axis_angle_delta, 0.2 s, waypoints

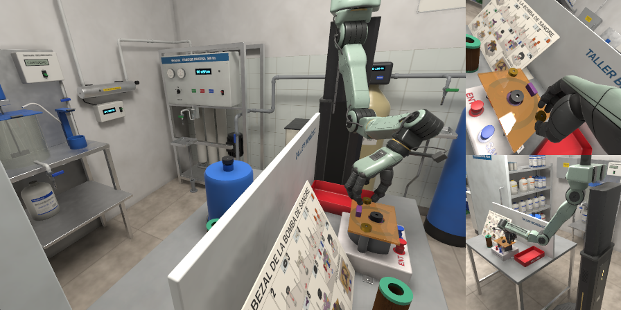R 642 149 149, 0 0 -100, 44 -90 0, 30, tips 18 35 147, 31 83 150, 8 84 150, -13 48 80. Base. Camera 1381 86 576, -80 -46 -38, -48 88 -5

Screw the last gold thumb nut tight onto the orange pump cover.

position: -0.2 -0.1 -0.1; rotation: 0.00 0.00 1.00 20.5; gripper: 3.2; thumb: 0.1 -0.4 0.1; index: 0.0 0.0 0.0; middle: 0.0 0.0 0.0; ring: 0.0 0.0 0.0
